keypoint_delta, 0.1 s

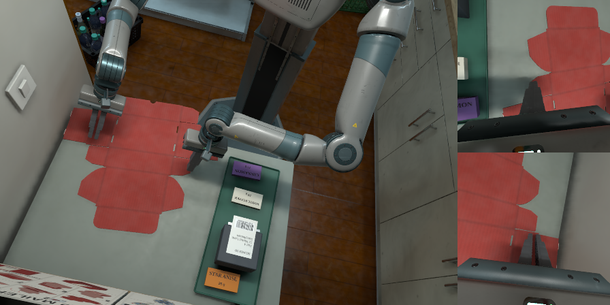R -295 1017 531, -30 88 -37, -95 -29 8, 8. L 30 1021 435, -25 96 -15, -97 -24 7, 0. Base. Camera 1909, 14 89 43, 99 -15 0

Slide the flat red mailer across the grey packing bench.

R530502553524499489511502491 L475504447474490503472495503 B500500500
